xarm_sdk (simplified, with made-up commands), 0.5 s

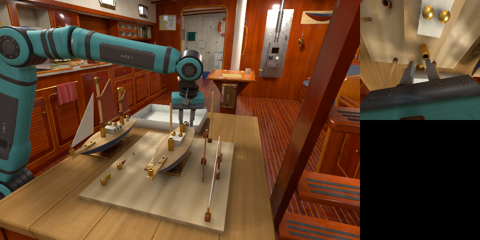R 784 143 937, -7 22 -97, -95 -30 0, 29. Base. Camera 895 -596 1224, -17 92 -35, 98 19 2
arm.set_servo_cartesian([784.3, 143.4, 936.7, 180.0, 13.4, -72.6])
arm.set_gripper_position(220)
base.move(0.0, 0.0, 0.0)

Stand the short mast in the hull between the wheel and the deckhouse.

arm.set_servo_cartesian([761.7, 160.0, 1017.5, 180.1, 7.9, -86.8])
arm.set_gripper_position(197)
base.move(-0.1, 0.0, 0.0)
